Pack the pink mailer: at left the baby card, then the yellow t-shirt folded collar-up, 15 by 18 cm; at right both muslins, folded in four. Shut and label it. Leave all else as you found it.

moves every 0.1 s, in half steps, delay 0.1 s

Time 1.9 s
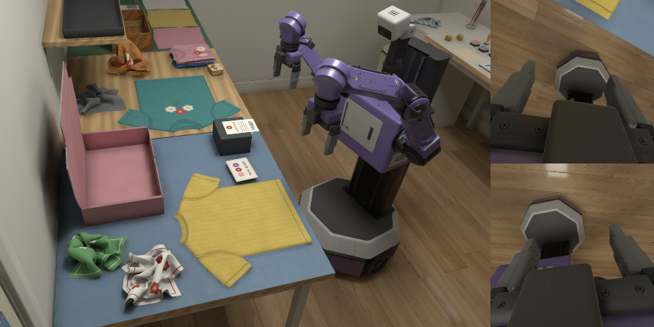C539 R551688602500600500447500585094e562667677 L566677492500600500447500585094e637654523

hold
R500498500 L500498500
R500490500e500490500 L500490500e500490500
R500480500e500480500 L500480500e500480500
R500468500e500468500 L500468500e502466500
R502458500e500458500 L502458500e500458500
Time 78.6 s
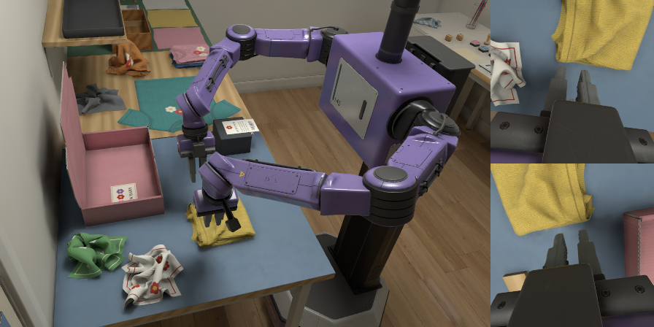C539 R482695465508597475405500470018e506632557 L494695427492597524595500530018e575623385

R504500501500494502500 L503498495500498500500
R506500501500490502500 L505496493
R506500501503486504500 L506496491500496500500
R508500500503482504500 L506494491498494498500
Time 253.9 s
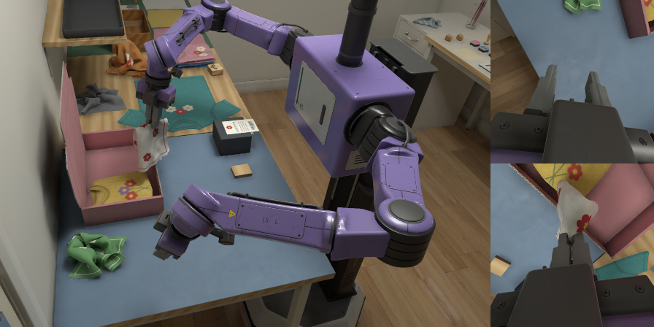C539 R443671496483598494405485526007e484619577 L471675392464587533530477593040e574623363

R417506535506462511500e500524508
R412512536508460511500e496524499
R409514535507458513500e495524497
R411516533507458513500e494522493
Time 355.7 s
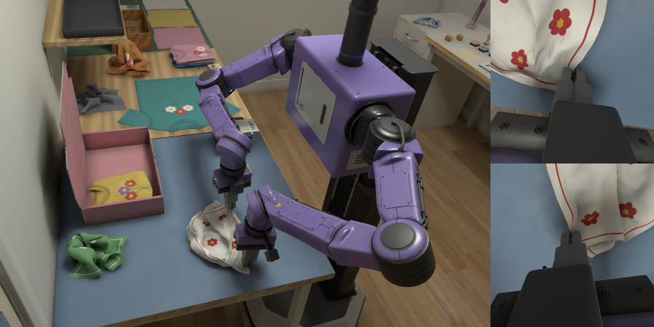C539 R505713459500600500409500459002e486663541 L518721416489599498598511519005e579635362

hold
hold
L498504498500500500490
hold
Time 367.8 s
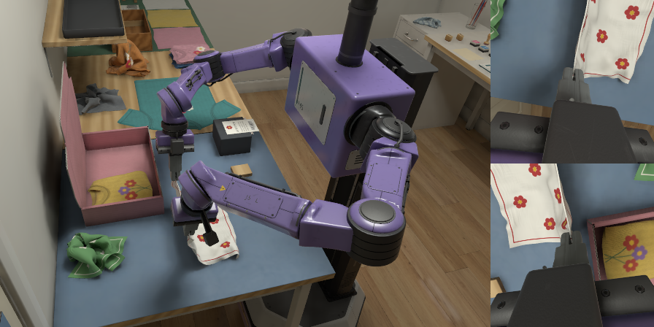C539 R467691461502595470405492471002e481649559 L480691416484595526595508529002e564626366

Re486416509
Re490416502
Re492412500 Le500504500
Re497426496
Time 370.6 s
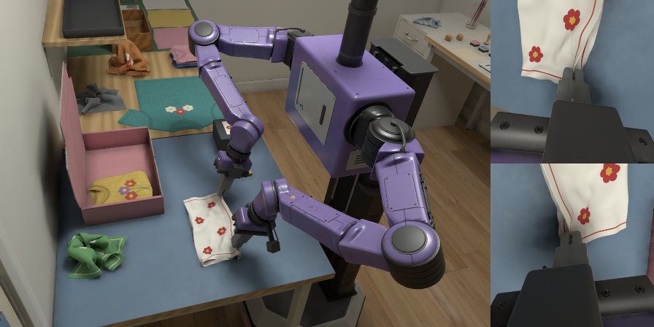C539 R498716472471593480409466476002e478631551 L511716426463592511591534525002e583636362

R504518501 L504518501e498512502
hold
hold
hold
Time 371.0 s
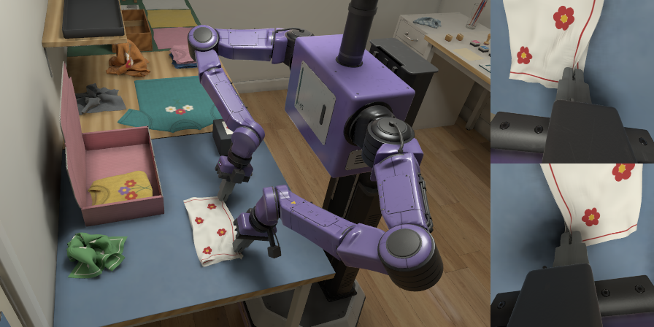C539 R499719472471593480409466475002e478632550 L511719427462592510591534525002e583637362

hold
R500500500500500498506 L500500500500500498510
R500500502501500496500 L502500500501500494506
R502500502503500493505 L502500500502500491500
R502498502502500491500 L502500502502500491500
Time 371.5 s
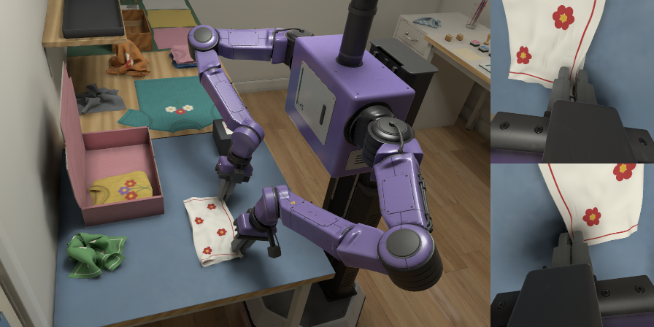C539 R499719472472594480409468475011e478632551 L511719427464593511591532525006e582637362

R504498499502500489506 L503500504504502489511
R504500499503498487500 L505498503503502487500
R504500501503500487505 L504498501503500487515
R504500501503500485500 L504498501503500487500
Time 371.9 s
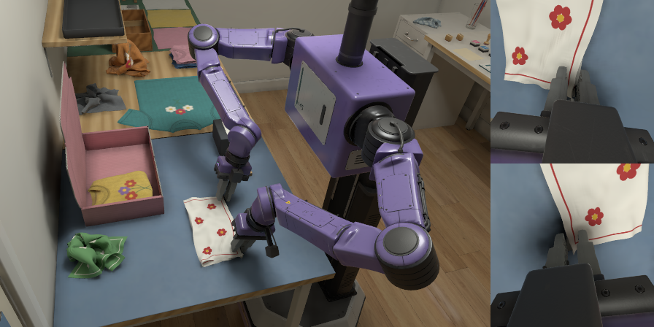C539 R500719472479596482407474474022e478632552 L512719427471595513593525525023e580636362

R503498504503500487504 L504500501503500487504
R502498502503500487500 L504498501503500487500
R502494502503500487503 L502494500503498487503
R501476504503502487500 L501476496502496487500
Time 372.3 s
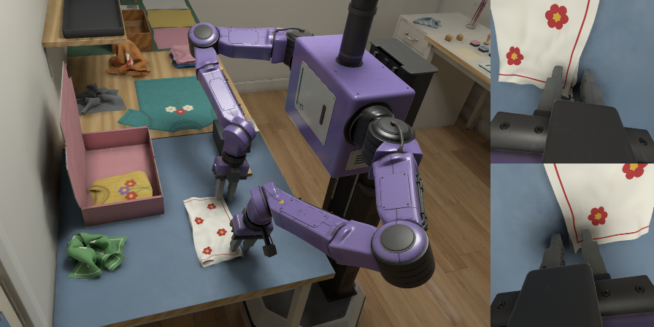C539 R500719473487598484405483474029e478631553 L513719427478597515595517526030e578635362

R497458507504504489500e502478518 L498458492502494487500e498490502
R492450510502506491500e502476522 L496452491500492490500e500484500
R490456510503508493505 L494460491498490492503
R486466513501510494500 L492470491497486495500
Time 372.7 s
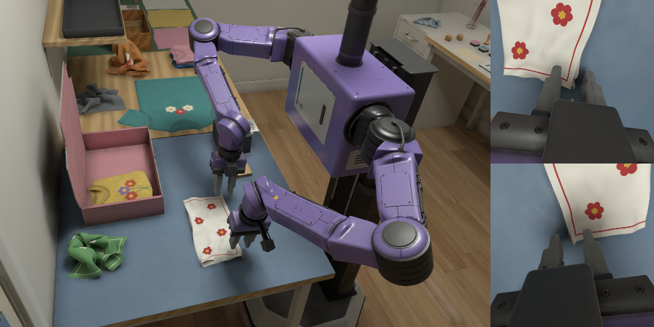C539 R499712474493599486403489476034e479627557 L512712426485598515595510530033e578632362

R485472517499514494500 L492476491497480495500
R482474522496518493500 L490480492499476496500
R481474526496524493505 L492482491499474496503
R481476528496526493500 L493484493499470494500
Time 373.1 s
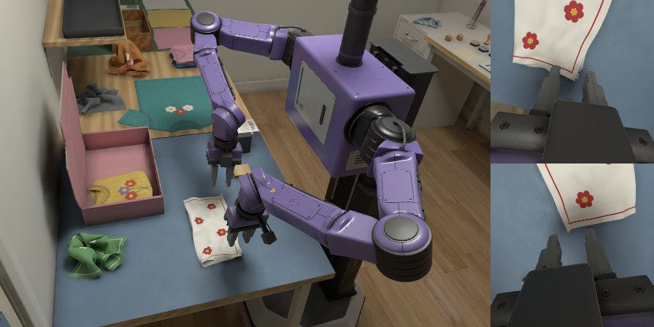C539 R497706477495599485401493485039e480624563 L511708424486598512591508541036e577630362

R480476531496530493503 L493484493499468494500
R478478533494532491500e514496558 L491484494499464494500
R477478535494534491500e516500560 L490484492499462494503
R475478540494536491500 L490486492501460494500
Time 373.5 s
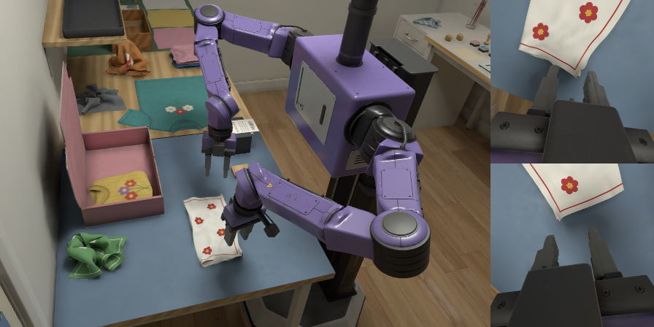C539 R493702482497598483400498504042e482623573 L509705423488599508581505559039e575628363

R474480540494538491505 L491486494501458494500
R474480542494540491500 L493488493501458494500e490496502
R474482542492540491500 L493488493501456494500
R474482542492542491500 L493490493501456494500
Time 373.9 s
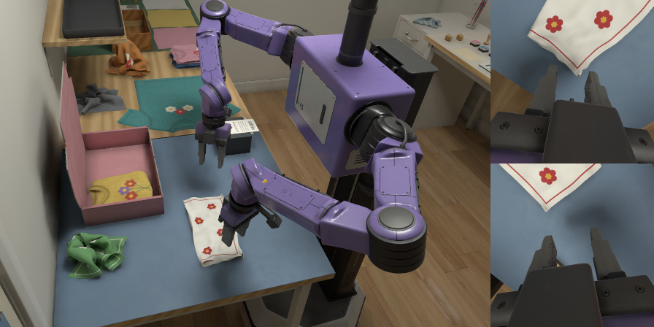C539 R488698490498598479404504528047e487622584 L508702421490599505563502578039e573627363

R474482542492542491504 L493490493501454494503
R472484544492542491500 L493490493501454494500
R472484544492542491500 L493490493501456494503
R474486542492542491500 L493490495501456496500
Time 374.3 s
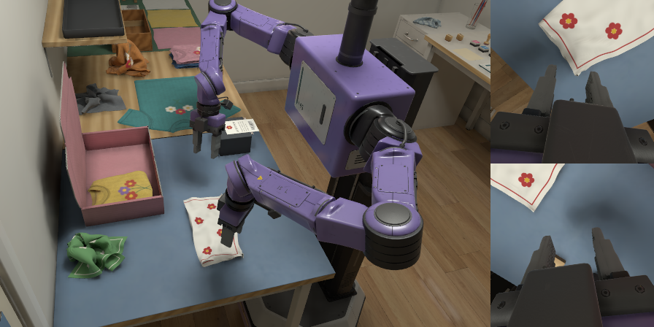C539 R483695498497597474415511551051e493622594 L506701420492600503539500592043e571624364

R474486540492542491504e538514547 L493492495501458496500
R475488540494540491500 L493492495501458496500
R475490540494538491500 L493492495501460494500
R477490537494536491500 L495494497501462494500e492496502
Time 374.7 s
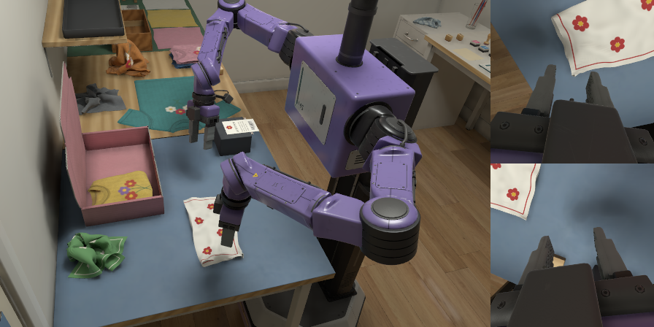C539 R479693505495596471432518571055e500624602 L505699419494600502513498599043e569622365

R479490537494534493503 L495494497501464496500
R481490535494532493500 L495496497501466496500
R482492530495530495500 L495496497501468496503
R483494528495528495500 L495496497501472496500
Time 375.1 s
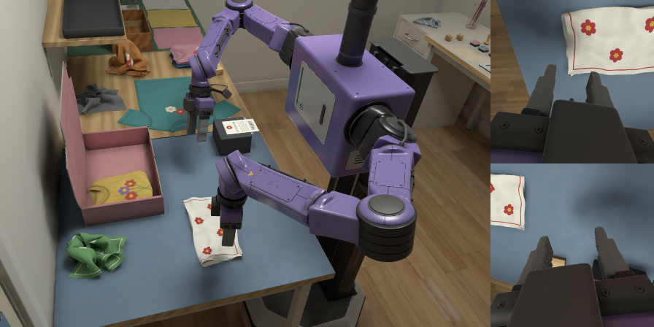C539 R475691512494595468449524582058e506626608 L504698419497600502490498599045e567621365

R484494524495524495500 L496496499502476498500
R488494521497520496500 L498498498502480498500
R489496517497516496500 L498498498502484498500
R492498512498512498500 L500498498500488498500
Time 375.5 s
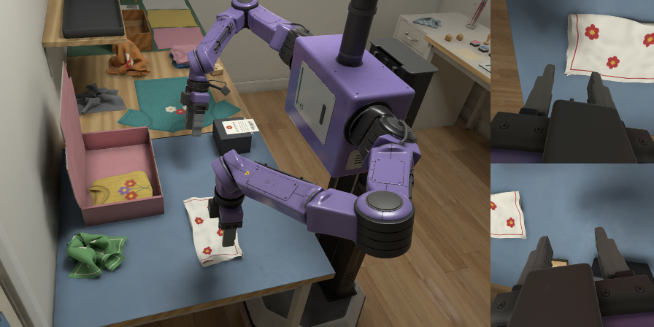C539 R473690516491594467462528588058e510627611 L503698418499600503475497597046e567620366

R495498507 L500498498500492500500
R497498505500504500500 L500500500
hold
R500500500
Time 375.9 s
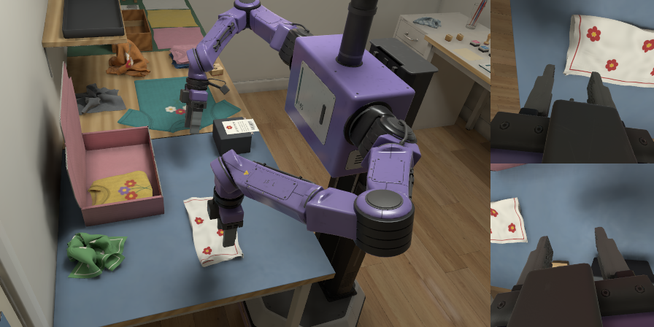C539 R472690517490594466466529590058e511627612 L503697418499600503471497596046e567620366

hold
hold
hold
L498520500
L498544500e486520503
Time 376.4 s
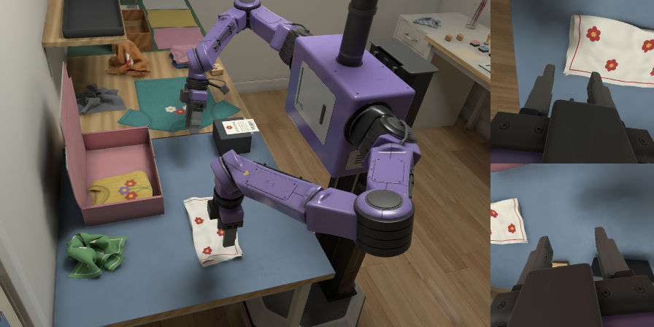C539 R472690517490594466467529590058e511627612 L503698418499600503471497596046e566620366

L496576501e478532504
L494592501e471540508
L495588503e473536508
L496570503498500500500e479532506
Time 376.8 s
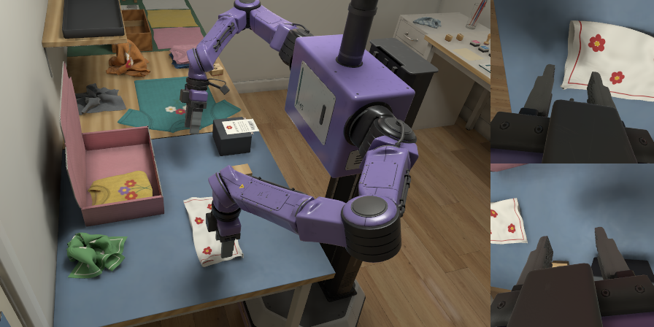C539 R472690517490594466467529590058e511627612 L502713419500600503471497596046e562626367

L498548500e485520505
L500534500e494514501
L500522500
L500520500
